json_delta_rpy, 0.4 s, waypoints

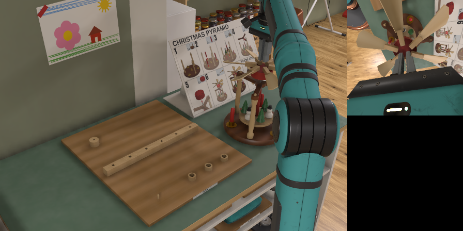R 372 -577 280, 0 0 -100, 94 -34 0, 8. Camera -6 620 848, 43 -72 -55, -86 -52 0

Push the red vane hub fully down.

{"arm": {"position": {"x": 0.3, "y": 1.1, "z": -7.5}, "rotation": {"roll": 0.4, "pitch": 0.0, "yaw": 0.0}, "grip": 0.00}}
